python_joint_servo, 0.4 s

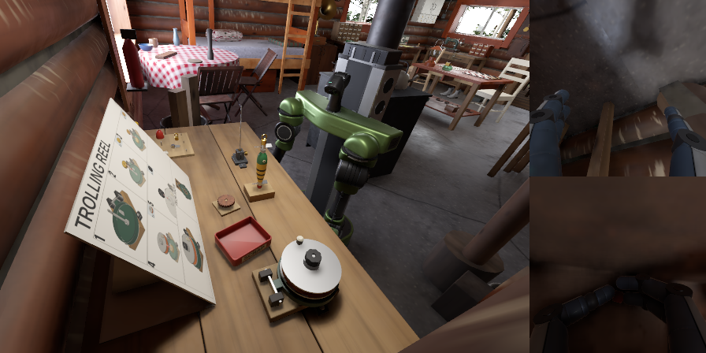R joints 59 8 51 -47 -56 -149, 131 -561 16, -65 17 -74, -11 94 31, 5, tips 0 -12 130, 12 7 130, -12 13 131. L joints 35 -11 133 -43 -106 -96, 307 471 334, 21 17 -96, -66 75 -1, 126, tips 0 75 145, 12 -74 147, -12 -74 147. Torso joints 36. Base. Camera 878 676 1318, -49 -65 -59, -83 55 9
right.servo_j([1.027, 0.137, 0.897, -0.825, -0.983, -2.601])
right.gripper.move(0.005)
right.move_thumb(0.000, -0.012, 0.130)
right.move_index(0.012, 0.007, 0.130)
right.move_middle(-0.012, 0.013, 0.131)
left.servo_j([0.607, -0.191, 2.314, -0.754, -1.853, -1.672])
left.gripper.move(0.126)
left.move_thumb(0.000, 0.075, 0.145)
left.move_index(0.012, -0.074, 0.147)
left.move_middle(-0.012, -0.074, 0.147)
torso.move(0.036)
base.move(0.000, 0.000, 0.000)

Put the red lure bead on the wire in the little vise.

right.servo_j([1.023, 0.112, 0.976, -0.792, -1.014, -2.642])
right.gripper.move(0.002)
right.move_thumb(0.000, -0.010, 0.128)
right.move_middle(-0.012, 0.009, 0.129)
